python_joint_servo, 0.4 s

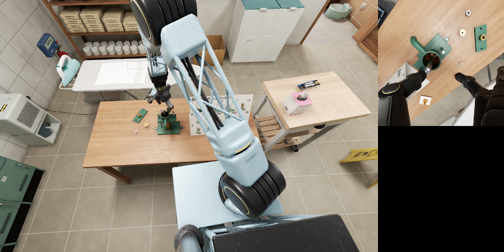R joints -30 46 -9 107 15 26 -27, 650 262 1037, 3 2 -100, 79 62 3, 68, tips 0 -47 176, 30 125 157, 0 45 178, -30 123 158. Torso joints 745. Base. Camera 6 193 1879, 49 -7 -87, -15 -99 0
arm.servo_j([-0.531, 0.802, -0.149, 1.868, 0.256, 0.456, -0.467])
arm.gripper.move(0.068)
arm.move_thumb(0.000, -0.047, 0.176)
arm.move_index(0.030, 0.125, 0.157)
arm.move_middle(0.000, 0.045, 0.178)
arm.move_ring(-0.030, 0.123, 0.158)
torso.move(0.745)
base.move(0.000, 0.000, 0.000)

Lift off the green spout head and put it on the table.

arm.servo_j([-0.573, 0.786, -0.158, 1.952, 0.294, 0.395, -0.385])
arm.gripper.move(0.069)
arm.move_thumb(0.000, -0.048, 0.176)
arm.move_index(0.030, 0.124, 0.157)
arm.move_middle(0.000, 0.044, 0.178)
arm.move_ring(-0.030, 0.125, 0.157)
